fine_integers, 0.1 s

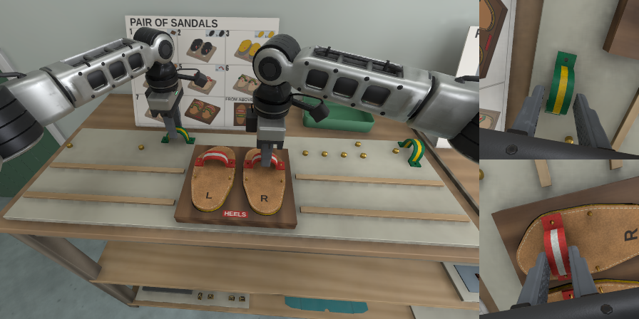R 468 -35 80, 1 0 -100, -100 1 -1, 23. L 585 202 56, 0 1 -100, -100 1 0, 36. Base. Head 3 46. Camera 120 4 426, 69 4 -72, 5 -100 0
46814,-3478,7965,-22005,22334,-86,2285,58455,20190,5609,-22014,22320,54,3582,0,0,0,525,8022

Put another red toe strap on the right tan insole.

46818,-3472,7999,-21978,22307,-136,1753,58454,20187,5616,-22012,22320,53,3582,-21,-11,1,508,8011
